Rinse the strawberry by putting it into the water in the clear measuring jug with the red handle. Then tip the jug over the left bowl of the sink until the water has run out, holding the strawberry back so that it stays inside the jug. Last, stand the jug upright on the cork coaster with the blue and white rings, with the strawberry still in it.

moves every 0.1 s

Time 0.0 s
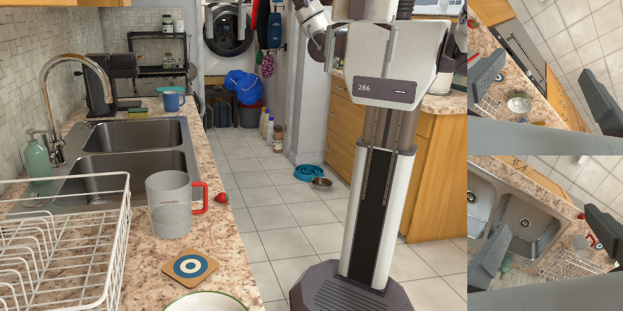C523 R496522526500600500583500444104e535454574 L564531433500600500583500444104e624462458

R502499500 L502500501
R502501501 L502501501
R502505501e499506497 L502505500e497507500
R502510501e499512497 L502511500e497513501
R502516500e500518496 L502517500e497520501
R502521500e498522497 L502522501e498523500
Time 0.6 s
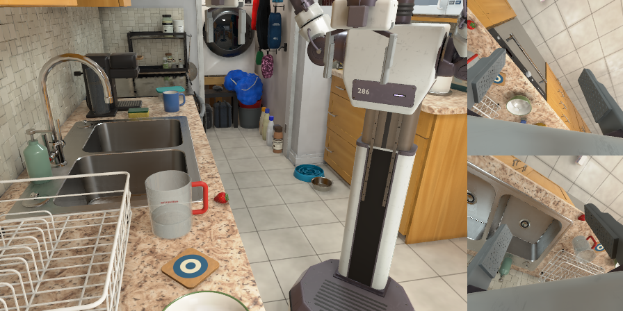C523 R496526526500600500583500444104e534458574 L564535433500600500583500444104e624465458

R502526500e496525500 L502527501e499526497
R502527500e495526501 L502528501e499526496
R502525500e497525499 L502525501e498525497
R502523501e498523498 L502522500e498524500
R502520501e500522497 L502520500e497523501
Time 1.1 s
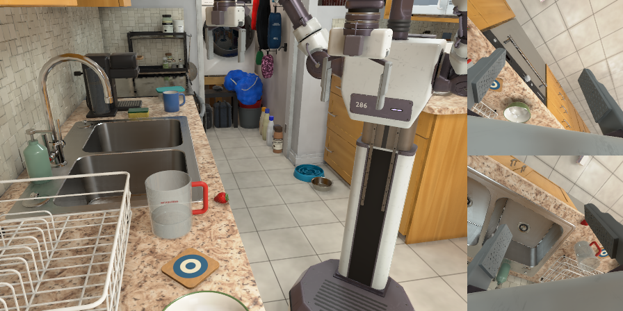C523 R496539526500600500583500444104e533470575 L564548433500600500583500444104e625477456

R502520500e499522497 L503521501e497524501
R502520500e499522496 L502521501e497524501
R502522500e498523497 L502522501e497524500
R502521500e499522497 L501521500e497523501
R502520500e499522497 L502520501e497523501
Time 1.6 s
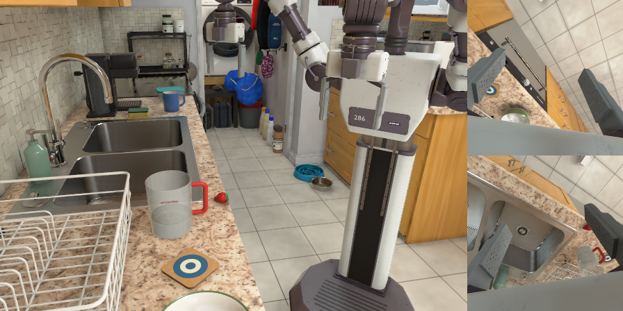C523 R496549526500600500583500444104e533481575 L564559433500600500583500444104e625488456

R502520501e499522497 L502521500e498523501
R502521501e499523498 L502522501e498524500
R502522501e499523498 L502522500e498524500
R501521500e499522497 L502521501e497523501
R501521500e499522497 L502521500e497523501
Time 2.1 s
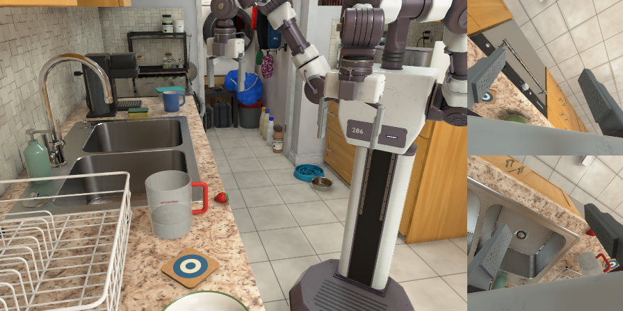C523 R496560526500600500583500444104e533492575 L564570433500600500583500444104e625499456

R502521500e499522497 L502522501e497524501
R502520500e499522497 L502521500e497524501
R502520500e499523497 L502521501e498524501
R501518500e501521496 L502519500e497523503
R502515501e503519494 L502515501e496521506
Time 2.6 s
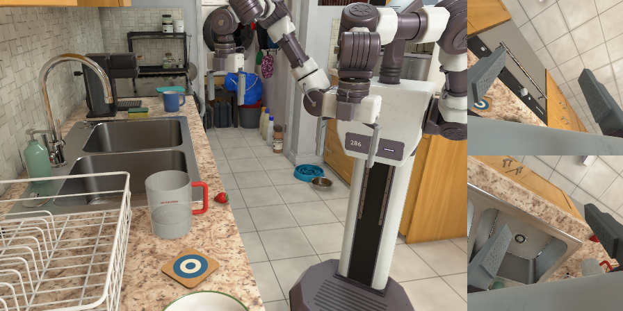C523 R496571526500600500583500444104e534503575 L564580433500600500583500444104e625510457

R502509501e502512495 L502509501e496514505
L502503501
hold
hold
hold
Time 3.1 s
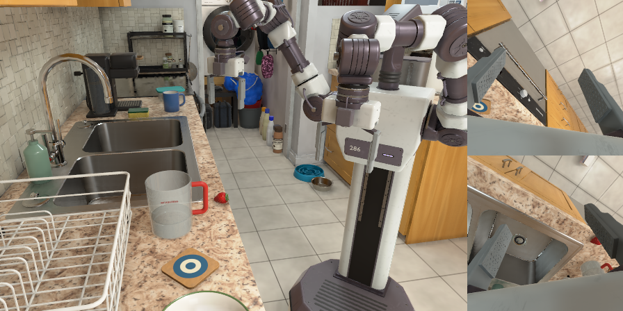C523 R496573526500600500583500444104e535505574 L565582433500600500583500444104e624513458

L501500500
R501499500500500500460
R502501499498499501460
R502503497496498501460e498504509
R503507495493495502460
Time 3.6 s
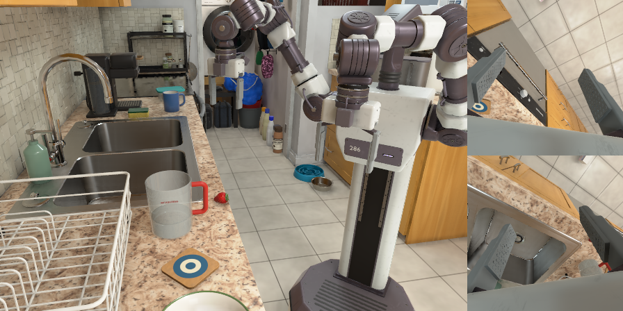C523 R496574525499600497584499445086e534506576 L564582433500600500583500444104e624513458

R503510492489492502462e492514528
R504513489486490503500
R504514488483489503500
R504515487482489503500
R505515486482489503500
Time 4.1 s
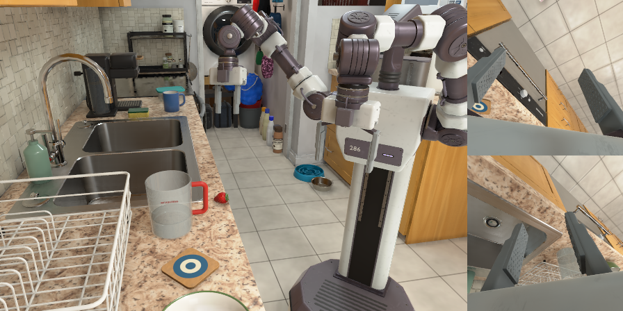C523 R497581519497596471592491462052e528518594 L564582433500600500583500444104e624513458

R505515486483489504500
R506514486483488504500
R506513487482488504500
R506513488482489503500
R505513488483489503500
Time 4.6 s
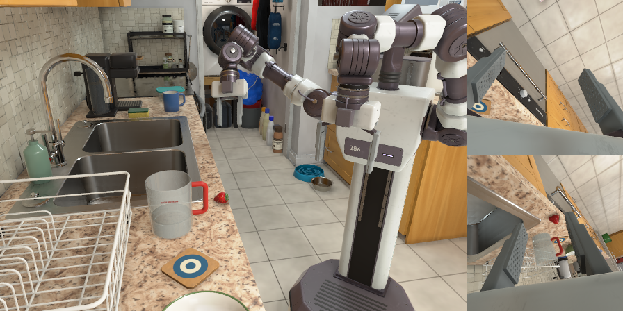C523 R499588513500583444598488484052e518543609 L564582433500600500583500444104e624513458

R505513489484489503500e484557511
R505511490486490503500e489551510
R506508491488492503500e495539508
R506507492490493503500e502523510
R506507492490493503500
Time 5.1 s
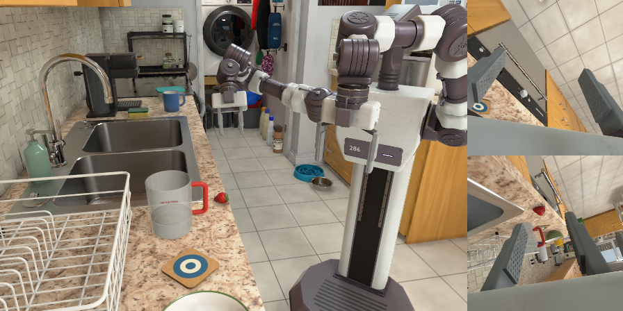C523 R501593508507569428600492501052e513565614 L564582433500600500583500444104e624513458

R505509491491491503500
R504509488493489505500
R503509484499487507500
R502508482503487508500
R502506484505490506500
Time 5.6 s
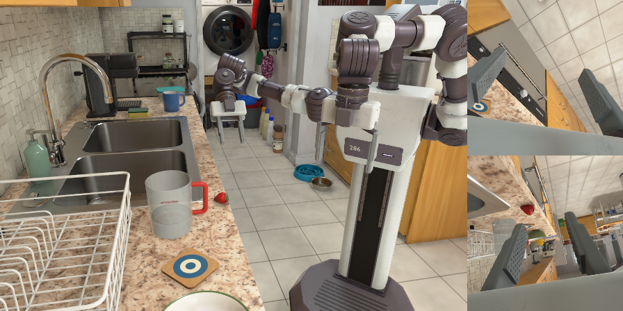C523 R502598500515567427598501521052e510569610 L564583433500600500583500444104e624513458

R502504489505493505500
R502502493505495504500
R502502493504495504500e481515466 Le497501502
R502502492505494504500e487503472
R501502491505493506500e491491478
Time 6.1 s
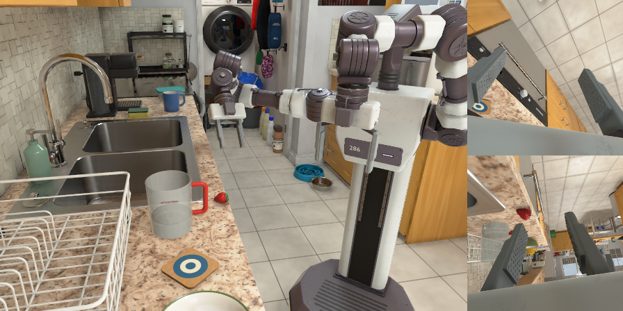C523 R502600496517573434595506531052e499578594 L564582433500600500583500444104e624513458

R501502490506493506500e492486478
R501503489506493506500e494481480
R501503488507493506500e494478478
R501504485508490508500e494473471
R500505482510487510500e495466464
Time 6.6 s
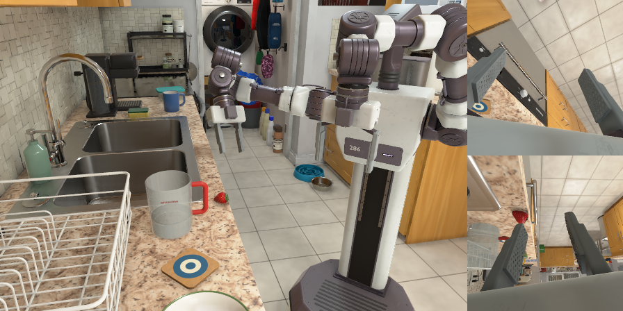C523 R502602490517582446588512546052e496568583 L564582433500600500583500444104e624513458

R500506480512486511500e497463459
R499505480512487511500e500462457
R499506480512486511500e503464455
R499505480511486511500e506465455
R499506479511486511500e510465454
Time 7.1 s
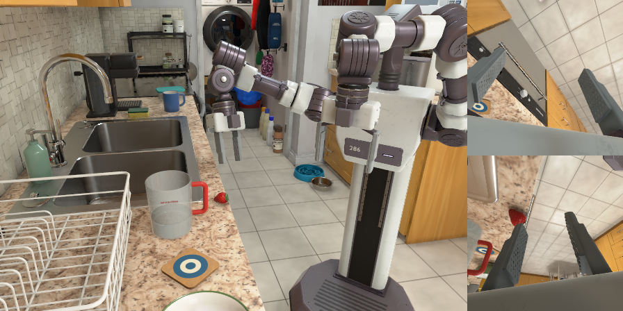C523 R500605480512594467571515569052e496550563 L564582433500600500583500444104e624513458

R499505479511486511500e515464453
R498505479511486511500e519465452
R498504480511486512500e523466451
R498504480511486511500e527469450
R498504479511486511500e532471448
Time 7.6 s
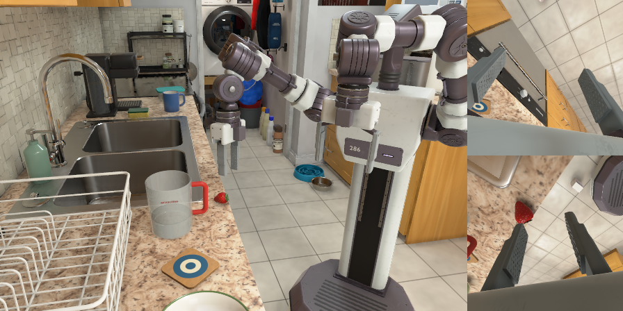C523 R499608469500599488550511586052e506533540 L564582433500600500583500444104e624513458

R497503479511486511500e533478447
R497502480511487511500
R497503481510487511500
R498503484509489509500
R499502489506492506500
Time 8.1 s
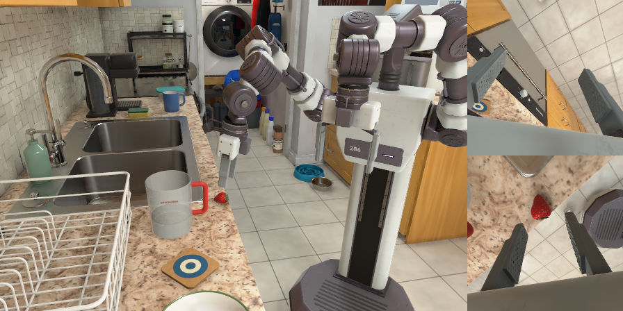C523 R497609460484599504529501596052e520527518 L564583433500600500583500444104e624513458

R500500493504495504500
hold
hold
hold
hold
hold
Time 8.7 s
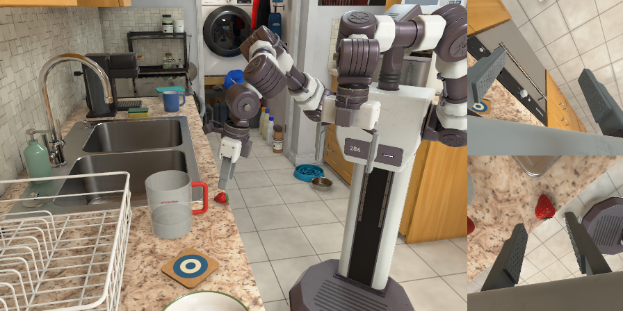C523 R496609459482598505527500596052e523527514 L564582433500600500583500444104e624513458

hold
hold
R503499501
hold
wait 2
R501502500
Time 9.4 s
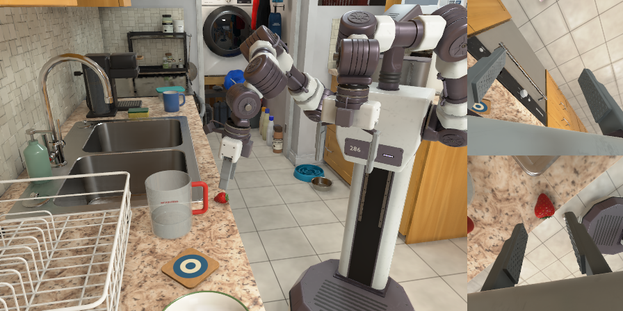C523 R497609459482598505527500596052e523527514 L564582433500600500583500444104e624513458

R500506501
R498513501
R497518502
R496522502
R496523502
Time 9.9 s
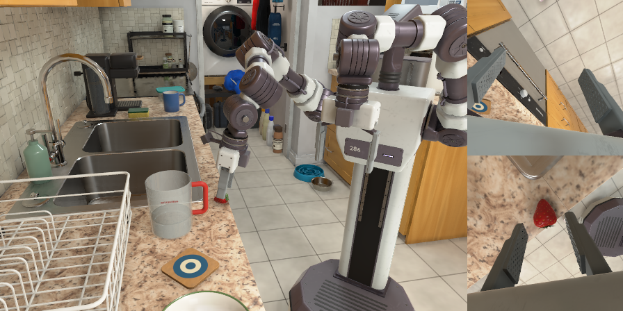C523 R495618459482598505527500596052e520531513 L564582433500600500583500444104e624513458

R497520501
R498515501
R499508501
R501504501
hold
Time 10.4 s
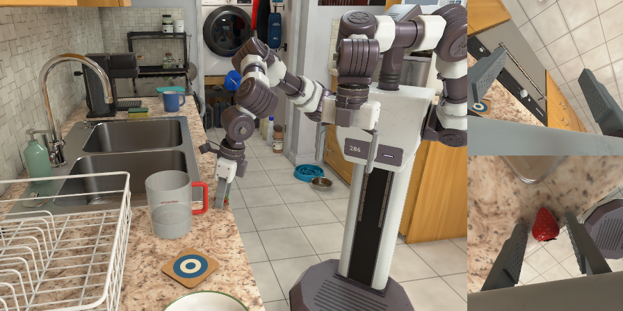C523 R494623459482598505527500596052e517535513 L564582433500600500583500444104e624513458

hold
R501499500
R501499500500500500480
hold
hold
hold
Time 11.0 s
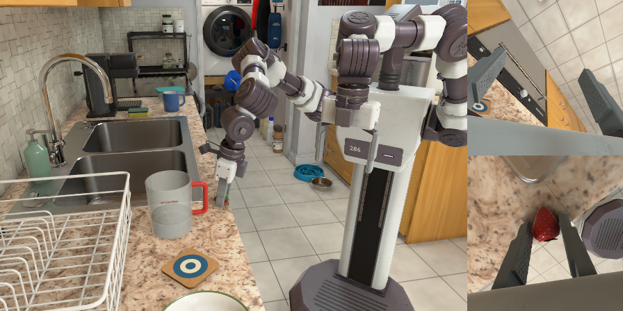C523 R494624459482598505527500596034e517535513 L564582433500600500583500444104e624513458

hold
hold
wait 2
R501495501
R501490501500499501500
R501482500499496501500
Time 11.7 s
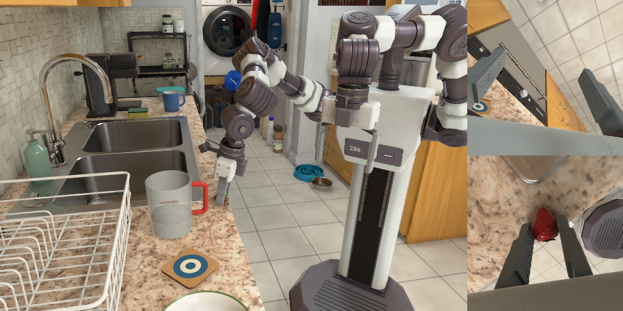C523 R493622459481598505526500596033e518534513 L564582433500600500583500444104e624513458

R500477499499493502500
R499472497499488503500e510484504
R498472496499484504500e511483505
R497471495498481505500
R497473496498481505500
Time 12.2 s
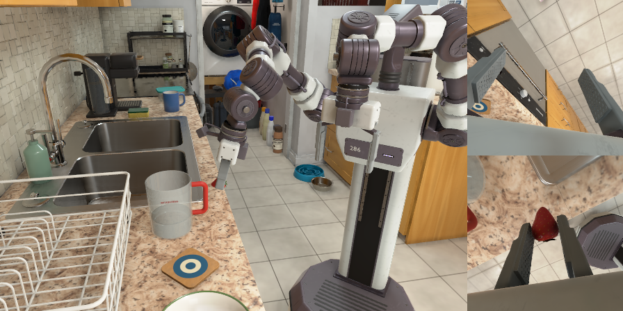C523 R492610457476597499505503600033e521526517 L564582433500600500583500444104e624513458

R497473496498480505500
R497473495498480505500e499493512
R497473494498479505500
R496473493498480505500
R494475491498480505500
